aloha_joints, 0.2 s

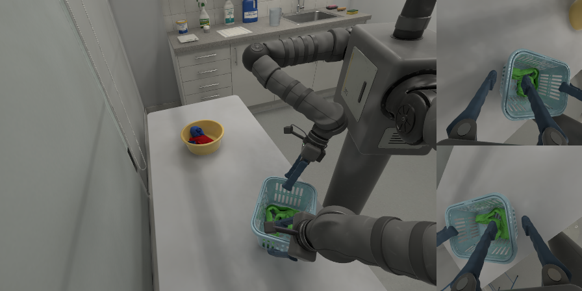R joints 91 -9 -113 129 -160 101 132, 274 119 876, 40 20 -89, -23 -92 -31, 60. L joints -3 111 -40 138 -111 17 32, 330 339 876, 34 -39 -86, -23 -92 33, 60. Camera 403 682 1505, 15 -76 -64, -99 -12 -8
[-0.052, 1.942, -0.696, 2.407, -1.932, 0.301, 0.554, 0.49, 1.588, -0.163, -1.970, 2.254, -2.791, 1.765, 2.300, 0.48]

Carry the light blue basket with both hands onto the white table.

[0.036, 2.095, -0.713, 2.456, -1.495, 0.261, 0.237, 0.49, 1.665, -0.148, -1.850, 2.305, -2.694, 1.818, 2.261, 0.48]
